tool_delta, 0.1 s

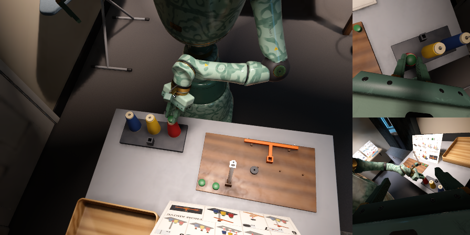R -300 504 670, 65 40 -64, -75 23 -62, 110. L -109 878 490, -33 87 -37, -72 2 70, 25. Base. Camera 1020, -9 87 48, 99 10 0

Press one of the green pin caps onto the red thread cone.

R500500500 L500500501500500500475 B500500500
